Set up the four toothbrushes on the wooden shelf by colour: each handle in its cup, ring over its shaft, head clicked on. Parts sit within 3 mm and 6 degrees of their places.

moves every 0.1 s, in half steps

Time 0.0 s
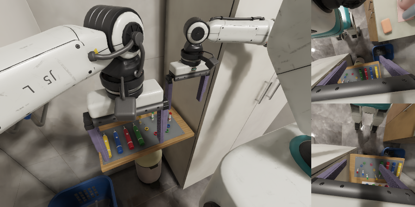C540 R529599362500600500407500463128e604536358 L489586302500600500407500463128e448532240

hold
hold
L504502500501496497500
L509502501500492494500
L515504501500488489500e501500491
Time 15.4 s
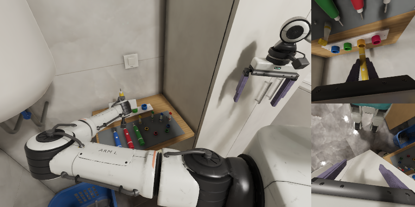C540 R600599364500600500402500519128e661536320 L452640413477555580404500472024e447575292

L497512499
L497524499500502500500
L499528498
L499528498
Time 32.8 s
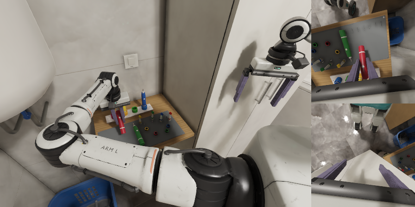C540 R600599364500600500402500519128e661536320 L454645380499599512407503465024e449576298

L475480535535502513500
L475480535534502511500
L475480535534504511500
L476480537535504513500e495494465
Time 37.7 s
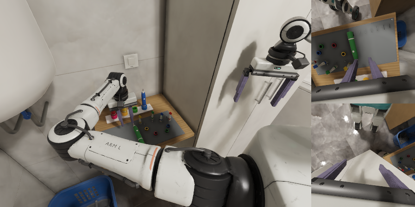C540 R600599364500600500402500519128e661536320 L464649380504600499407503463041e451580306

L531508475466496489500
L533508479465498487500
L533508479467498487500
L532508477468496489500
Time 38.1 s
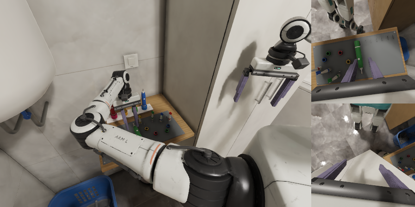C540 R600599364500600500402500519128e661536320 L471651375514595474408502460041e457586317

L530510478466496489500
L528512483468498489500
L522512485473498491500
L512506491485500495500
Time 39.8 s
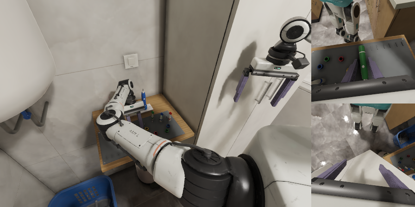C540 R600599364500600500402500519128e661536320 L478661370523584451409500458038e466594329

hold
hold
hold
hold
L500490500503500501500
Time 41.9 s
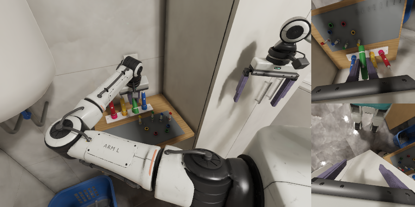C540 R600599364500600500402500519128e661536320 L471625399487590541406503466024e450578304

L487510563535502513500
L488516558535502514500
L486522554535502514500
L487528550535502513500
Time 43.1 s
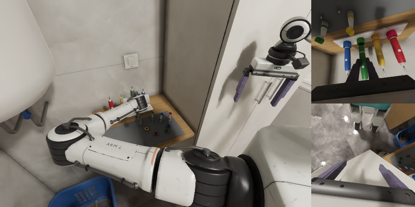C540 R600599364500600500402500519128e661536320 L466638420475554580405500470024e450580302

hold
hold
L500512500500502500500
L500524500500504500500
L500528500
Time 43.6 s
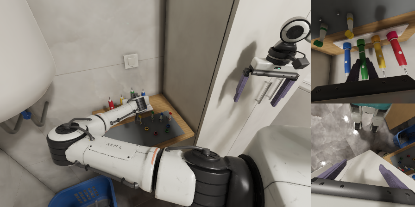C540 R600599364500600500402500519128e661536320 L466640420476554581404500471024e450581302

L500526500
L499528498
L502524499
L502514499
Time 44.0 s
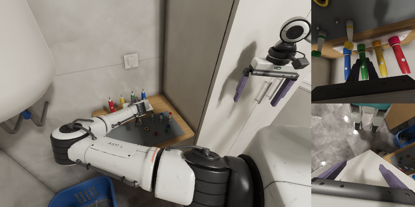C540 R600599364500600500402500519128e661536320 L466646420476554581404500472024e450582303

hold
hold
L500502500498500501514
hold
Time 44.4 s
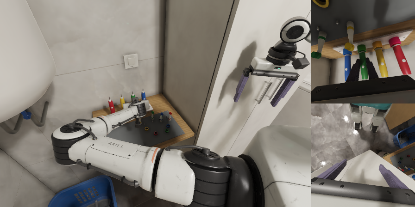C540 R600599364500600500402500519128e661536320 L466646420476554581404500472024e450582303

hold
hold
L501494491
L506484476
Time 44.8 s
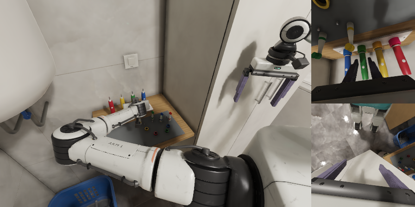C540 R600599364500600500402500519128e661536320 L467646419476554580404500472038e450582303

L511474462497500497500
L516472453487498494500
L521474447477496491500
L526480445472494489500
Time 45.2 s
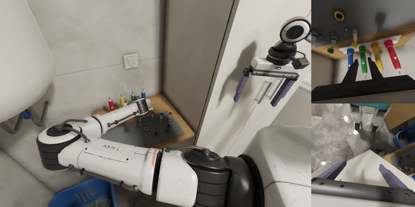C540 R600599364500600500402500519128e661536320 L470641409477562575405501470038e448576297

L531484446468494489500
L534490444468494489500
L541500444467496487500
L541508446467496487500
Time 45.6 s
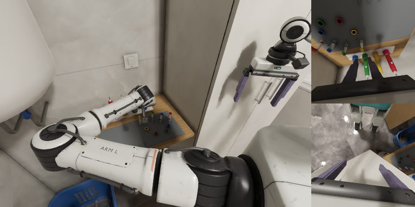C540 R600599364500600500402500519128e661536320 L478638396481580557406502466038e448575297

L538522449468494489500
L536538454468494489500
L529550463468494489500
L519558471468494489500
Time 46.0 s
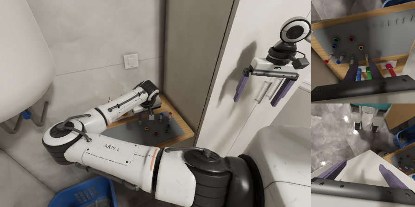C540 R600599364500600500402500519128e661536320 L485646386486593535408501461038e450579303

L512558481470494490500
L507550489475496490500e511516530
L504532494485496493500
L501512497495498498500
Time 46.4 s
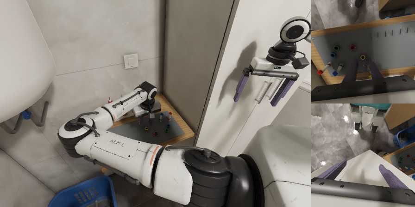C540 R600599364500600500402500519128e661536320 L487656383493598517409500458038e452583309

hold
hold
hold
L500512500
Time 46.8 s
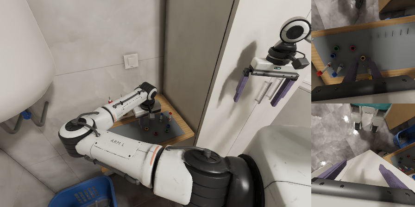C540 R600599364500600500402500519128e661536320 L487657383493598516409500458038e452583309

L500522500
L501526502
L501522502
L500512500
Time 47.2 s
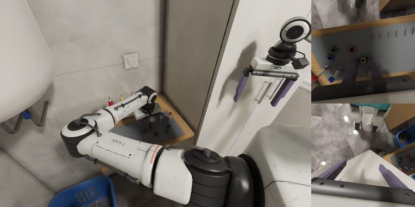C540 R600599364500600500402500519128e661536320 L487662383493598516409500458038e453584309

hold
hold
L500500500500500500477
hold
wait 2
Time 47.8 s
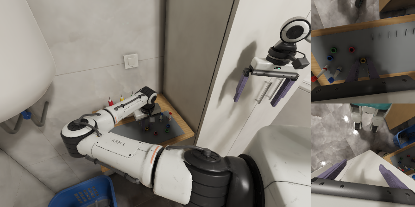C540 R600599364500600500402500519128e661536320 L487662383493598516409500458020e453584309

hold
hold
L500496500
L500478500500500500492
L496454501
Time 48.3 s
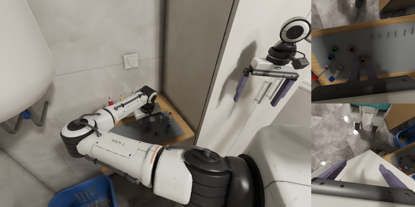C540 R600599364500600500402500519128e661536320 L487660383493598516409500458020e453584309

L490428508
L480410516
L464406524
L453412533
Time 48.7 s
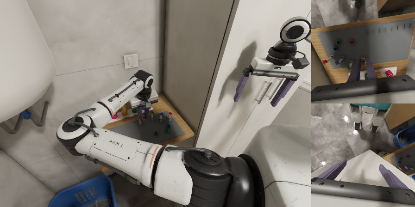C540 R600599364500600500402500519128e661536320 L483642386493598516409500458020e452581309

L444422543
L436432550
L429442555
L426452560e524490546
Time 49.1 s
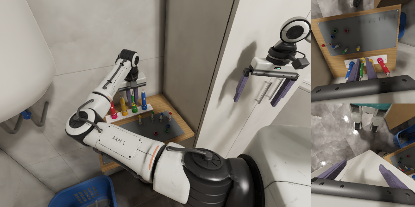C540 R600599364500600500402500519128e661536320 L469626397494599516409501458020e456581317

L424462565
L427472566
L444488555
L464498539
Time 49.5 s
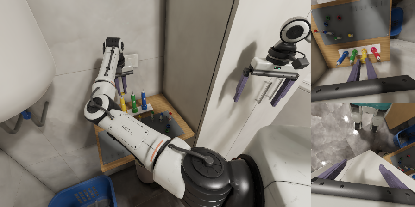C540 R600599364500600500402500519128e661536320 L454620410494599515409501458020e464578329

L481502522
hold
hold
hold
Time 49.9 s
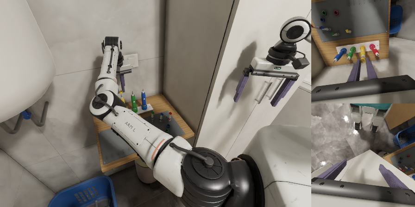C540 R600599364500600500402500519128e661536320 L452620413493598516409500458020e466577331

hold
hold
L500516500
L498532501
L498534501
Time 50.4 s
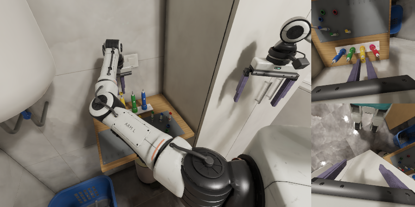C540 R600599364500600500402500519128e661536320 L451624413492598516409500458020e465579331

L500530500
L500526500
L500522500
hold
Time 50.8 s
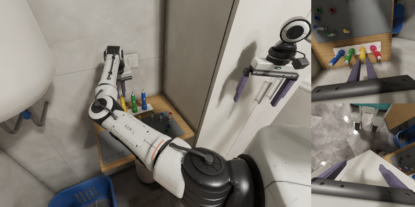C540 R600599364500600500402500519128e661536320 L451630413492598516409500458020e465581330

L500502500
hold
hold
L500502500500500500517
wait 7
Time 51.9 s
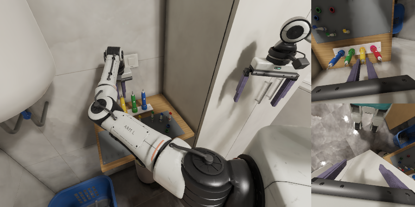C540 R600599364500600500402500519128e661536320 L451630413492598516409500458032e464581329

hold
hold
L505498490
L515494471
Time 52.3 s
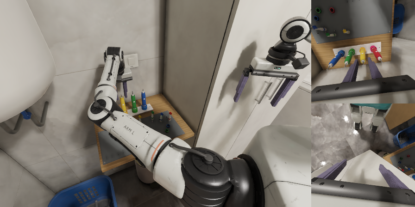C540 R600599364500600500402500519128e661536320 L452630412492598516409500458037e464582328

L528494451
L545500434
L561516430
L575532433
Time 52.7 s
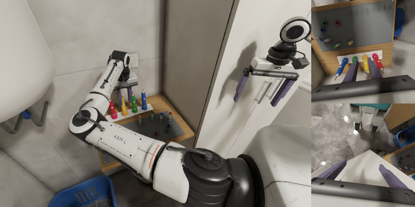C540 R600599364500600500402500519128e661536320 L461631399492598517409500458037e455582315

L582542439
L584548445
L583552449
L584556451
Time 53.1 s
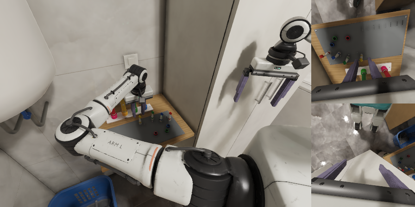C540 R600599364500600500402500519128e661536320 L480641386492598517409500458037e452581308

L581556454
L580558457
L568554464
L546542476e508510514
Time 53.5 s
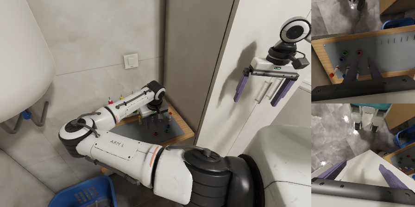C540 R600599364500600500402500519128e661536320 L497653377492598516409500458037e453584309

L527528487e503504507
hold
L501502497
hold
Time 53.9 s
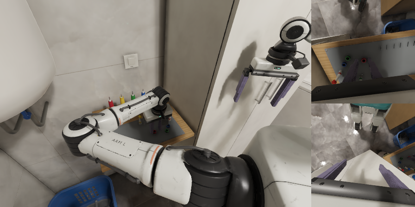C540 R600599364500600500402500519128e661536320 L500657375492598516409500458037e453585310

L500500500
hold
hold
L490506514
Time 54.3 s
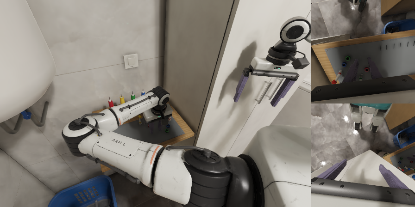C540 R600599364500600500402500519128e661536320 L500657375492598516409500458037e453585310

L480512531
L470516546
L467520553
L470518546500500500500
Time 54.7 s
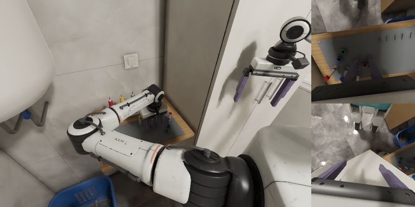C540 R600599364500600500402500519128e661536320 L494660384493598516409500458037e455587313

L480514531
L491508516
hold
hold
